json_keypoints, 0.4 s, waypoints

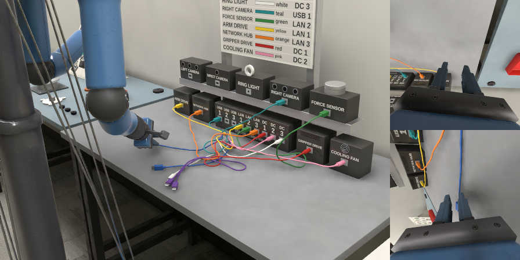R 337 12 37, 69 44 -58, -43 -40 -81, 18. L 391 328 175, 34 -8 -94, 23 97 0, 34. Base. Camera -462 -1209 654, 58 72 -38, 76 -64 -5
{"right": {"points": [254.7, -40.0, 106.8, 345.4, 20.0, 52.6, 328.7, 4.8, 21.5]}, "left": {"points": [350.8, 337.5, 287.4, 397.2, 354.7, 174.8, 385.0, 302.0, 174.7]}, "base": [0.0, 0.0, 0.000]}

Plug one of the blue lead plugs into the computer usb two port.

{"right": {"points": [298.7, -55.9, 127.2, 389.2, -31.1, 50.0, 363.2, -44.1, 24.9]}, "left": {"points": [350.5, 337.1, 287.9, 397.0, 354.5, 175.3, 384.7, 301.7, 175.1]}, "base": [-0.2, 0.0, 0.000]}
